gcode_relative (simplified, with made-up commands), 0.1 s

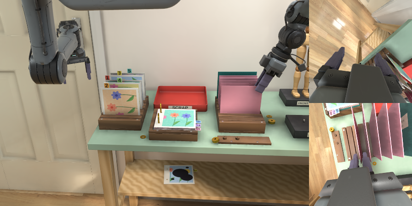R 313 -405 152, -1 42 -91, 100 1 0, 16. L 410 333 147, 0 0 -100, 50 -87 0, 94. Base. Camera -773 -166 599, 90 13 -43, 12 -99 -4

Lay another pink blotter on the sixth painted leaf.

T1 G91 G1 X0.0 Y1.6 Z-3.9
